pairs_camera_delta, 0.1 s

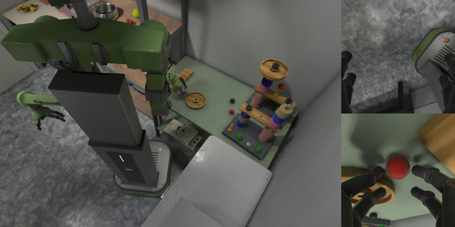R 97 -166 1492, 51 43 75, -10 -83 55, 39, tips 18 -27 147, 18 28 146, -18 27 146, -18 -27 146. L -756 55 1302, 4 54 84, 91 -36 19, 126, tips 18 74 147, 18 -74 147, -18 -74 147, -18 74 147. Base. Camera 1942, -3 -54 -84

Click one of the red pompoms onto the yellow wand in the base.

R: position x=+0 y=+0 z=-1 rotation rx=+0.1 ry=+0.0 rz=+0.0 grip=-3 thumb thumb_x=+0 thumb_y=+2 thumb_z=+0 index index_x=+0 index_y=-3 index_z=+0 middle middle_x=+0 middle_y=-2 middle_z=+0 ring ring_x=+0 ring_y=+2 ring_z=+0 | L: position x=+0 y=+0 z=+0
